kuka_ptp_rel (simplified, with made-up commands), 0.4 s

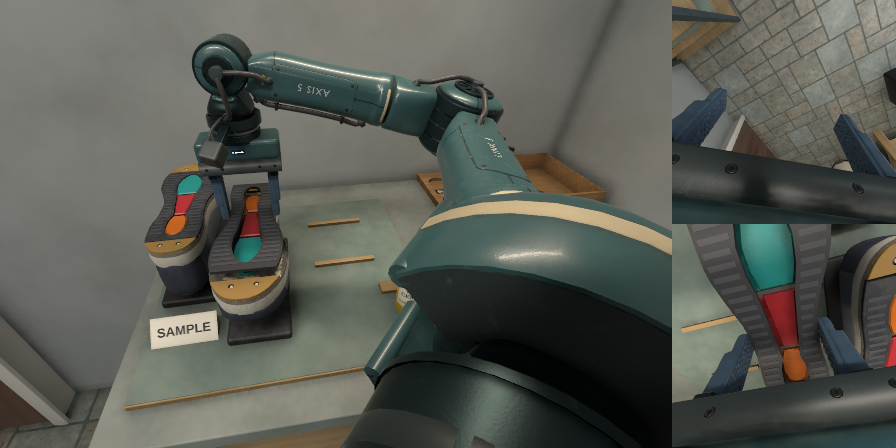R joints 95 68 -81 103 -85 102 -97, 433 -353 176, 0 0 -100, 73 69 0, 66. L joints -35 135 47 93 126 -90 34, 451 284 292, 0 0 -100, 0 100 0, 110. Torso joints 379. Base. Head -56 37. Camera 78 -72 471, 45 -66 -60, -83 -56 0

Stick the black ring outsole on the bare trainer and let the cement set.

R: PTP_REL {A1 -0.53, A2 0.31, A3 -0.15, A4 0.43, A5 -0.35, A6 -0.60, A7 -0.10}
R: GRIP(63.4)
